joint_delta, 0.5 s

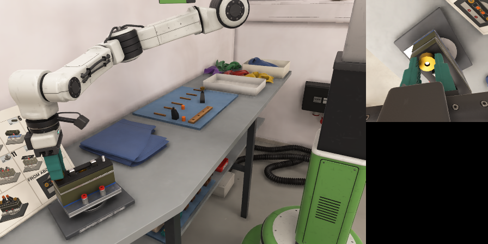R joints -42 76 -90 70 77 -85 66, 540 609 1002, -1 -1 -100, 72 -69 0, 25. Torso joints 551. Base. Camera -35 934 1397, 47 -78 -42, -86 -50 -3

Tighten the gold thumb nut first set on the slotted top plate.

R501493508504485496701475 B500500500
